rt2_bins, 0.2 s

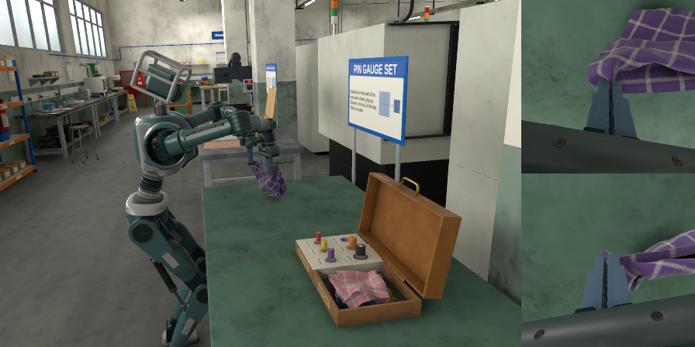R 481 -67 166, 1 0 -100, -35 94 0, 2. L 418 120 177, -1 -8 -100, 15 -99 8, 2. Base. Camera 185 -1831 634, 14 96 -26, 99 -15 -5

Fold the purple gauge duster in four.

0 119 123 148 127 129 113 252 132 126 147 134 128 121 253 128 128 128
